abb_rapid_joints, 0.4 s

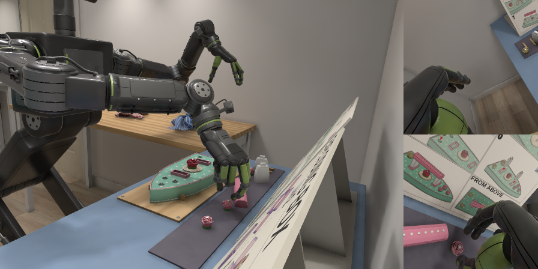R joints 82 23 -87 71 -132 76 -106, 648 -138 834, -2 0 -100, 94 -35 -1, 31, tips 16 24 124, 23 69 125, 6 70 125, -10 40 66, -21 39 59. L joints 62 66 -23 111 72 -102 29, 450 369 1045, 0 0 -100, -100 0 0, 96, tips 15 12 123, 21 -106 124, 4 -106 125, -13 -107 122, -28 -104 102. Torso joints 331. Base. Camera 809 -707 1104, -37 90 -24, 92 39 6
T_ROB_R: MoveAbsJ [81.8,22.6,-86.9,71.2,-131.9,75.9,-105.9], vmax, fine, tool0;
T_ROB_R: g_MoveTo 31.0;
T_ROB_R: Set_thumb [15.5,23.6,124.4];
T_ROB_R: Set_index [23.4,69.4,125.0];
T_ROB_R: Set_middle [6.1,69.9,124.9];
T_ROB_R: Set_ring [-9.9,40.3,65.8];
T_ROB_R: Set_little [-21.5,39.3,59.3];
T_ROB_L: MoveAbsJ [62.2,66.4,-22.6,111.5,71.6,-101.6,29.3], vmax, fine, tool0;
T_ROB_L: g_MoveTo 96.0;
T_ROB_L: Set_thumb [15.0,12.0,123.1];
T_ROB_L: Set_index [21.1,-105.6,124.2];
T_ROB_L: Set_middle [4.0,-106.2,125.3];
T_ROB_L: Set_ring [-12.6,-106.9,121.5];
T_ROB_L: Set_little [-28.2,-104.4,102.2];
Set_torso [331.2];
Set_base [0.0,0.0,0.0];

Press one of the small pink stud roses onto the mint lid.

T_ROB_R: MoveAbsJ [80.8,22.5,-87.5,70.9,-133.1,74.7,-105.0], vmax, fine, tool0;
T_ROB_R: g_MoveTo 30.9;
T_ROB_R: Set_thumb [15.4,23.8,124.4];
T_ROB_R: Set_middle [6.1,69.8,124.9];
T_ROB_R: Set_ring [-9.9,40.2,65.8];
T_ROB_R: Set_little [-21.1,39.1,59.4];
Set_base [0.0,-0.2,0.0];
